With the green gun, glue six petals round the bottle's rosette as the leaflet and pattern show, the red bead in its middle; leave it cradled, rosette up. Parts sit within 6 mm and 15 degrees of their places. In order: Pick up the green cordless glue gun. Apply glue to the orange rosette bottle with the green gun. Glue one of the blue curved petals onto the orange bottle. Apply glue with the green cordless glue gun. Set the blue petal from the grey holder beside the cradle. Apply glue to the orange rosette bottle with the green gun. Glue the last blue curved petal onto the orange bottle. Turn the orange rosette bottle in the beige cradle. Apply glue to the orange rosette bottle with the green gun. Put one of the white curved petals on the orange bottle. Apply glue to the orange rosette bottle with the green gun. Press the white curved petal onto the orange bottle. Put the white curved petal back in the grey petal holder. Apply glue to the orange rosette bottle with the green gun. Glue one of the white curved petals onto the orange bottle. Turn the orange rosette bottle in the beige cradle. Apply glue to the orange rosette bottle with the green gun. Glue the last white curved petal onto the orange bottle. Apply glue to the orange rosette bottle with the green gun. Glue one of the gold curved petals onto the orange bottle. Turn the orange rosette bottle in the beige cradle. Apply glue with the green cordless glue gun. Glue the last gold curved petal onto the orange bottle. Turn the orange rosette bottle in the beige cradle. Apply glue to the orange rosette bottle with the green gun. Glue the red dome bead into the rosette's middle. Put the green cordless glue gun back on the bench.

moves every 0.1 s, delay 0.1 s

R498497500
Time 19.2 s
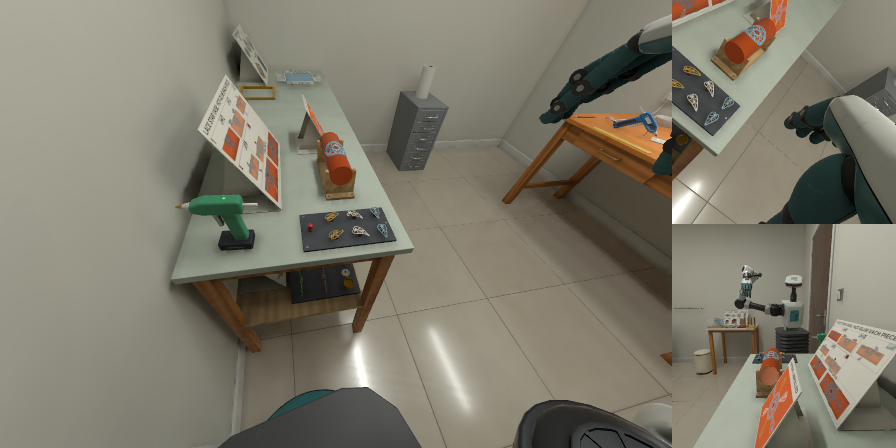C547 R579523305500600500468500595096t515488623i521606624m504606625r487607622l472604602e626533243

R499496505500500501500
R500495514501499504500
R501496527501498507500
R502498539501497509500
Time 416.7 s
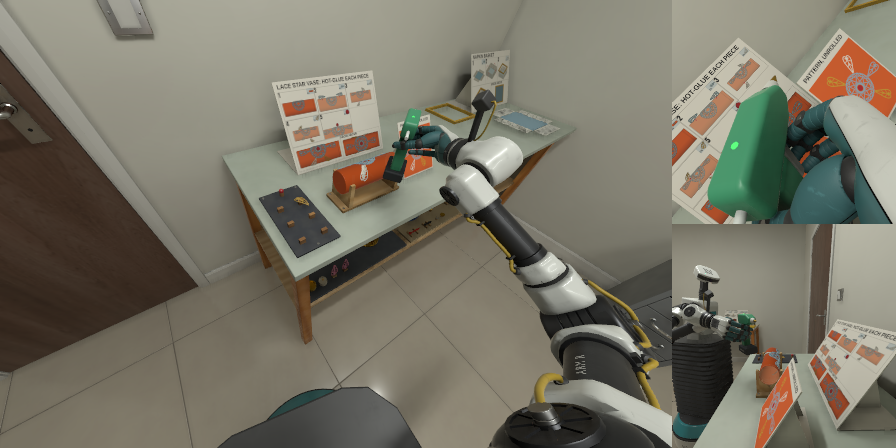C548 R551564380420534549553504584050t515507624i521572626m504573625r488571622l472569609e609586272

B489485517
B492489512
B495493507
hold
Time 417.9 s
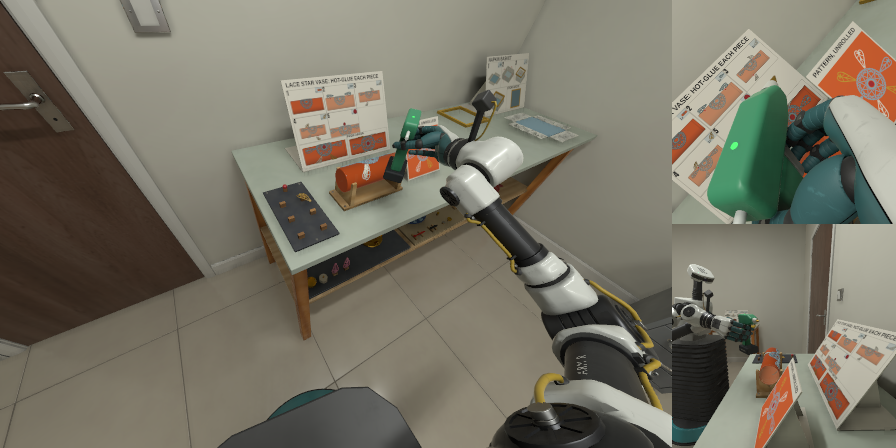C548 R551565380419534549553506584050t515507624i521572626m504573625r488571622l472569609e609587272

R488521491484501507500
R487526488480500508500
R488527485478500508500
R491527483478499508500
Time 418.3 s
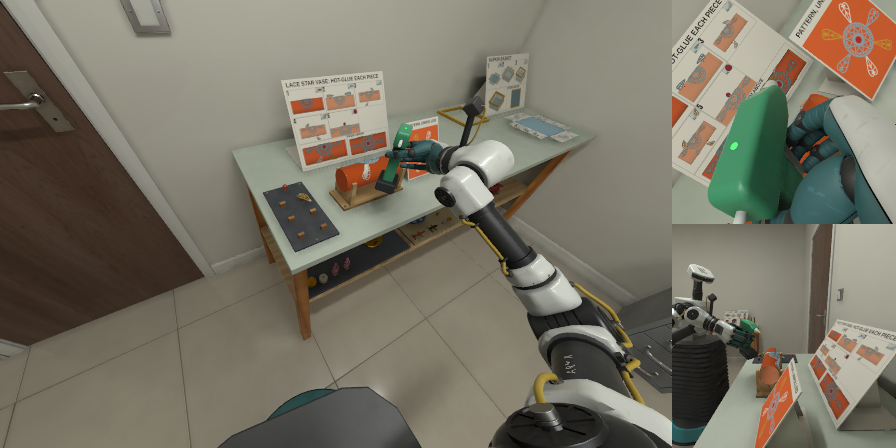C548 R546575376416535541552530580050t515508624i521572626m504573625r488571622l472569609e606590272

R493526483479499507500t502506500i499496499m500496500l500498500
R496523486484499505500
R497520490489499503500
R499515494
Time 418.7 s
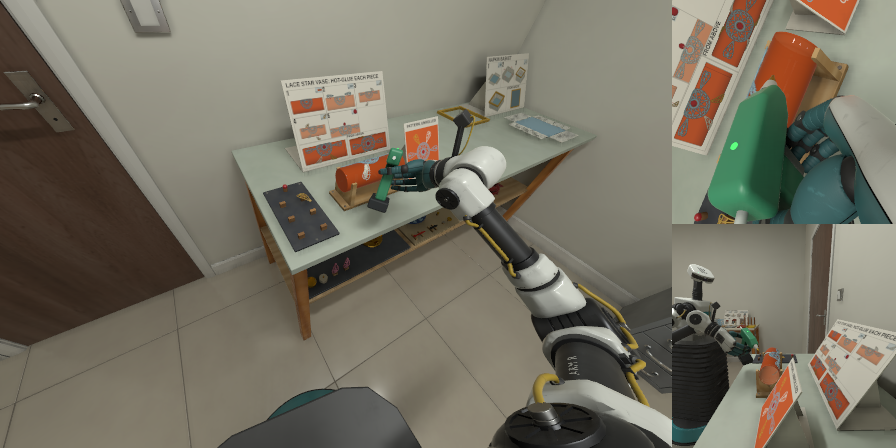C548 R544584371413536532548552571048t515508624i521571625m504572625r488571622l472568609e608589271

R499509497
hold
R500499499499500500500
hold
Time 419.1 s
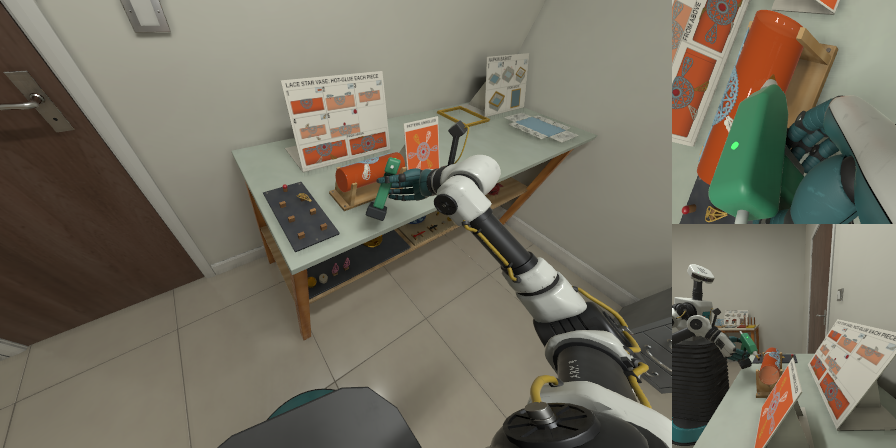C548 R543590370412537530547556568048t515509624i521571625m504572625r488570622l472567609e608590270

hold
hold
R498499500
R497501501
R495504502
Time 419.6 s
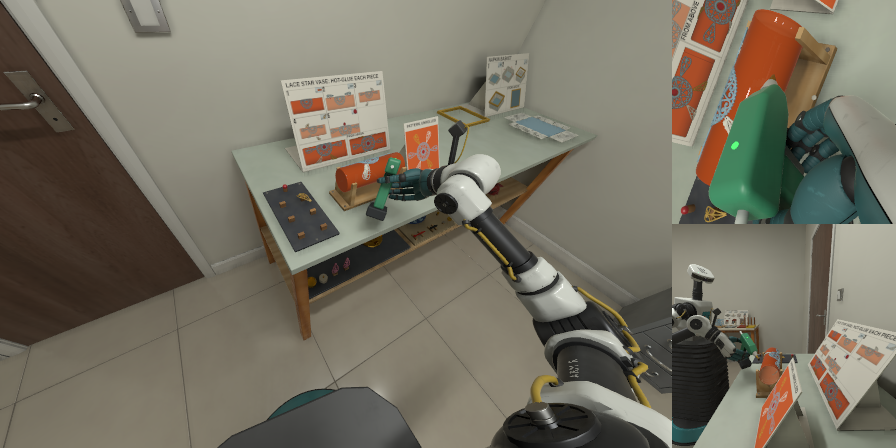C548 R543590370412537530547557568048t515509624i521571625m504572625r488570622l472567609e607590270

R494505503
R494504503
R495502502
hold
